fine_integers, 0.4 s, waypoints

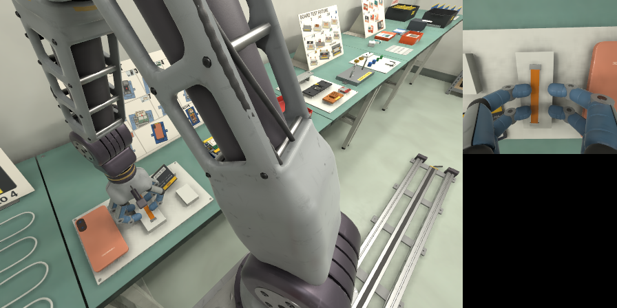R 669 110 15, 0 -1 -100, 0 100 -1, 22, tips 18 -19 130, 18 19 130, -18 20 130, -18 -21 130. Camera 288 135 519, 53 -48 -70, -67 -74 0
66866,11039,1510,73,-31405,79,2159,1842,-1867,13043,1842,1893,13019,-1842,1973,13014,-1842,-2111,13031

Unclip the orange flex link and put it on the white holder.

66858,11042,3230,66,-31392,75,532,1842,-1401,12888,1842,1262,12767,-1842,1300,12766,-1842,-1353,12800
